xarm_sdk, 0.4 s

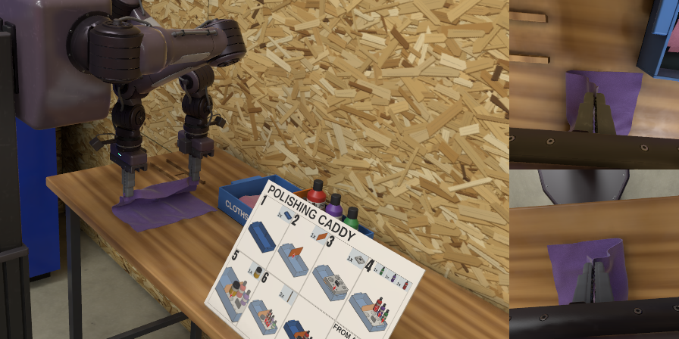R 271 39 79, -1 -2 -100, 4 100 -2, 2. L 478 30 78, 0 -1 -100, -4 -100 1, 2. Base. Camera -593 -1331 846, 64 67 -39, 74 -66 8
right.set_servo_cartesian([270.5, 38.9, 78.8, -179.0, -0.3, 177.7])
right.set_gripper_position(19)
left.set_servo_cartesian([478.3, 30.4, 78.3, 179.1, 0.1, -2.3])
left.set_gripper_position(18)
base.move(0.0, 0.0, 0.0)

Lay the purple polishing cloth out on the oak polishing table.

right.set_servo_cartesian([269.5, 18.5, 60.3, -177.9, -0.1, 177.8])
right.set_gripper_position(10)
left.set_servo_cartesian([479.1, 9.5, 59.9, 177.9, 0.0, -2.3])
left.set_gripper_position(5)
base.move(-0.1, 0.0, 0.0)
